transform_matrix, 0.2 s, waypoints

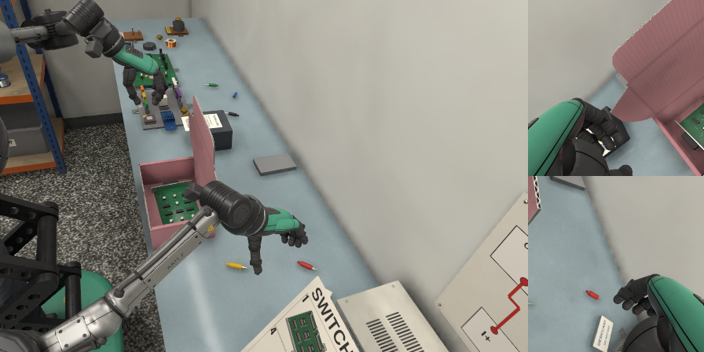R 584 -331 149, 14 -24 -96, 87 50 0, 79, tips 15 0 124, 21 94 126, 4 94 125, -12 94 122, -28 95 107. L 421 131 238, 0 0 -100, -99 10 0, 26, tips 15 -27 124, 21 -67 125, 4 -68 125, -12 -67 121, -27 -70 109. Base. Camera 348 -709 742, 34 66 -67, 92 -37 11
right matrix: -0.477 0.868 0.140 0.584 0.835 0.497 -0.235 -0.331 -0.274 0.005 -0.962 0.149; gripper: 0.079; thumb: 0.015 0.000 0.124; index: 0.021 0.094 0.126; middle: 0.004 0.094 0.125; ring: -0.012 0.094 0.122; little: -0.028 0.095 0.107
left matrix: -0.103 -0.995 -0.004 0.421 -0.995 0.103 0.004 0.131 -0.004 0.005 -1.000 0.238; gripper: 0.026; thumb: 0.015 -0.027 0.124; index: 0.021 -0.067 0.125; middle: 0.004 -0.068 0.125; ring: -0.012 -0.067 0.121; little: -0.027 -0.070 0.109
base: 0.000 0.000 0.000

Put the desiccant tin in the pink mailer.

right matrix: -0.485 0.862 0.148 0.595 0.821 0.507 -0.261 -0.318 -0.300 -0.005 -0.954 0.152; index: 0.021 0.093 0.126; ring: -0.013 0.095 0.122; little: -0.028 0.095 0.106
left matrix: -0.119 -0.993 -0.002 0.421 -0.993 0.119 0.003 0.132 -0.003 0.003 -1.000 0.238; gripper: 0.025
